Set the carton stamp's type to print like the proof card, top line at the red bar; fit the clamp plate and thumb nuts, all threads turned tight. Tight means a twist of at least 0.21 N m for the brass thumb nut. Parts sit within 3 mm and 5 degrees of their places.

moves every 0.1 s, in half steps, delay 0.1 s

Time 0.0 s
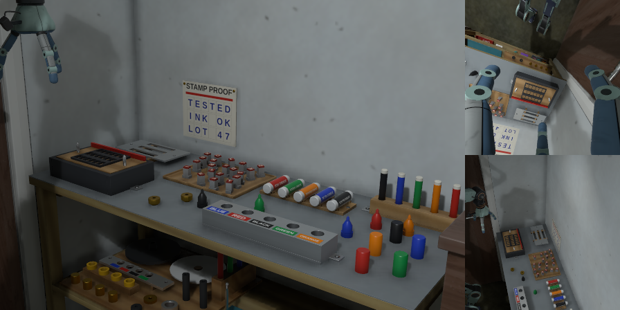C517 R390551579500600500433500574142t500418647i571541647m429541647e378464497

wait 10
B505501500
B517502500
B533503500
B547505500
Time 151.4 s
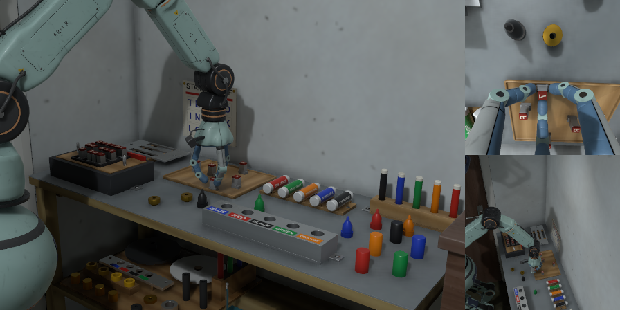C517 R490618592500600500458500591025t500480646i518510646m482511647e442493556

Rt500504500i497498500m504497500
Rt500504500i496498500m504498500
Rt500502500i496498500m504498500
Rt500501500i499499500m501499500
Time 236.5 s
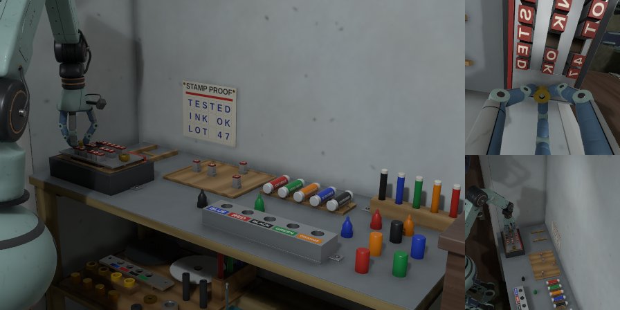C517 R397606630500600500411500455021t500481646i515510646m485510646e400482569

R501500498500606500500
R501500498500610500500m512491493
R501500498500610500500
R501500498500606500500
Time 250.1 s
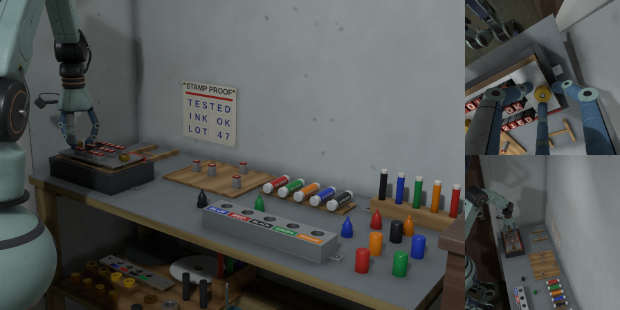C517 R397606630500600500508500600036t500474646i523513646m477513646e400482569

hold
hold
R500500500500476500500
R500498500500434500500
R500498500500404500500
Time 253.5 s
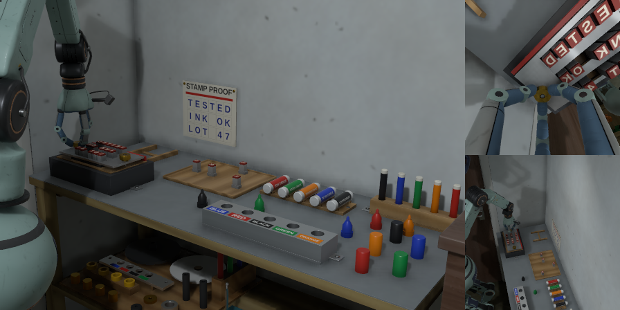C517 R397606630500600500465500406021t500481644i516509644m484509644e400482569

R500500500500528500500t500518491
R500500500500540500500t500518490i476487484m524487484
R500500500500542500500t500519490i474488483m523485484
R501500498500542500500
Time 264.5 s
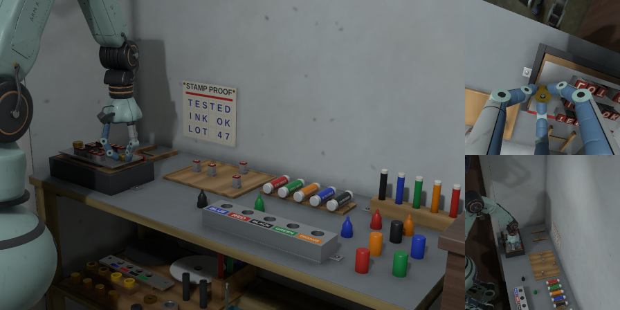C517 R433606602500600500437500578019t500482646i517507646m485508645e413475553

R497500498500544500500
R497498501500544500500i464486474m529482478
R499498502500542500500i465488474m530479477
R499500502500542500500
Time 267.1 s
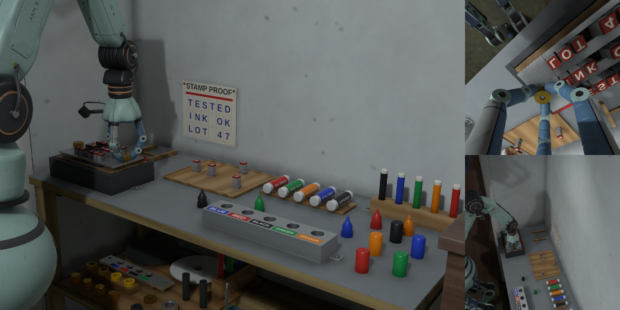C517 R433606602500600500526500596023t500482646i517503645m484515646e413475553

Rt500493500i506508501m493500500
Ri507509501m496498500
Ri506510502
Ri506510502
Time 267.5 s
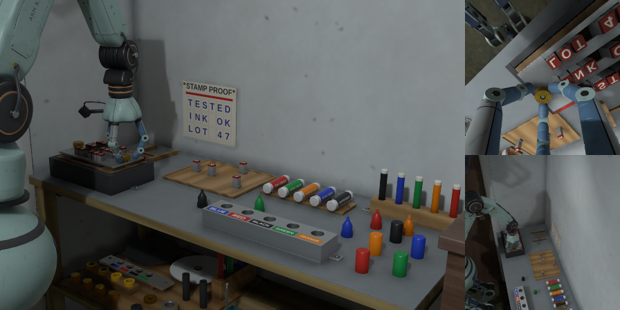C517 R433606602500600500527500596033t500475646i520509645m477514646e413475552

Rt500499501i507509503
R499496502i507508503
R499480502m500499500
R502456497i506504502
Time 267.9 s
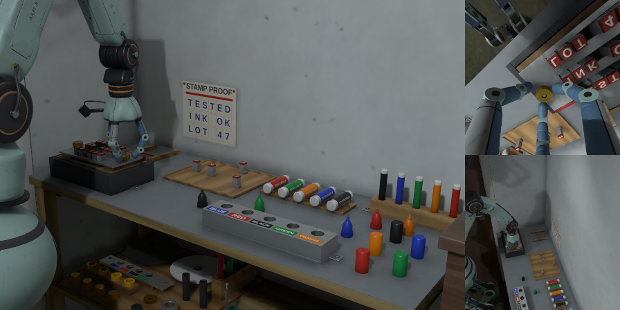C517 R433605602500600500527500596038t500474647i523516647m477514646e413475552

R510428483i501499500
R524406463t500493500i503499499m494503500
R542398441i502498499
R553400427
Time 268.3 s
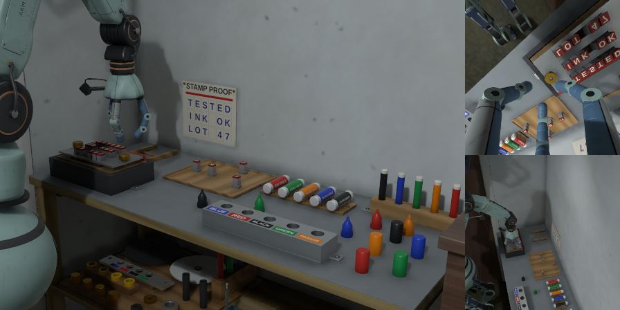C517 R436588596500600500527500596045t500470647i527517647m475514646e408469541

R550416427499500502500
R538436444
R520464470
R508488491
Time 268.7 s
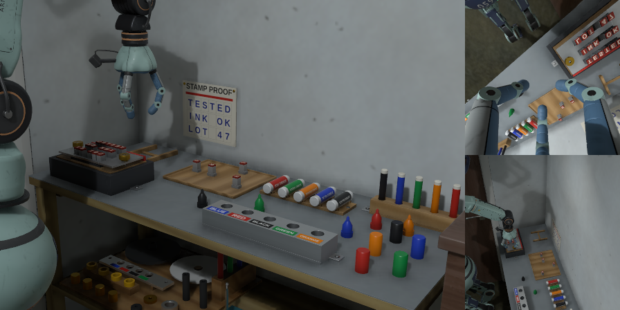C517 R446572583499600501527499596050t500467647i528516647m471516646e401465525

R503498499
hold
hold
hold
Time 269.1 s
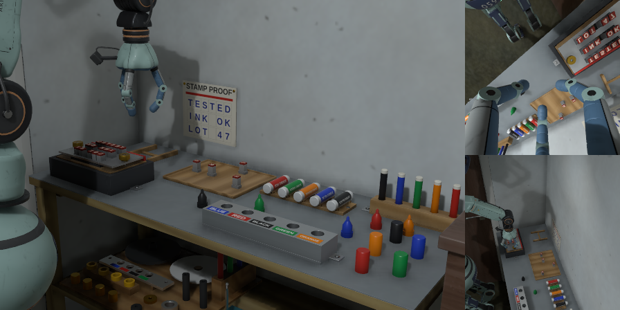C517 R446571582499600500527500596050t500467647i529516647m471516646e400464524

hold
hold
hold
hold
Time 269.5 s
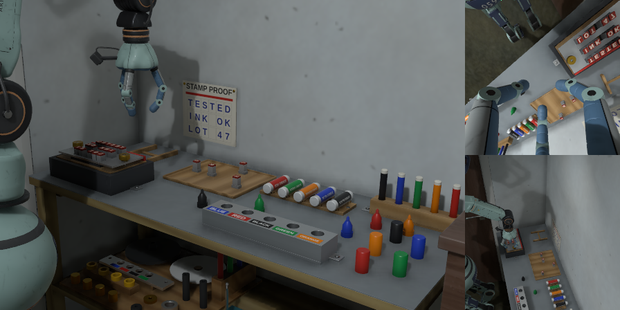C517 R446571582500600500527500596050t500467647i529516647m471516646e400464524

hold
hold
hold
hold
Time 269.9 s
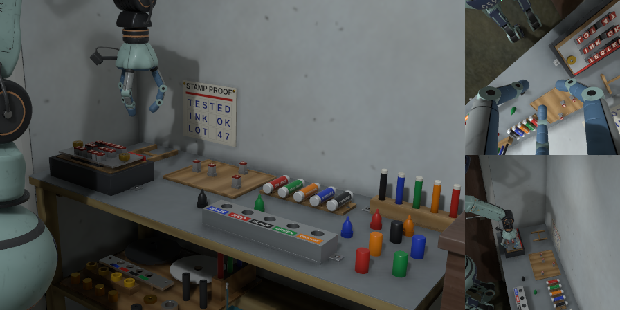C517 R446571582500600500527500596050t500467647i529516647m471516646e400464524

done
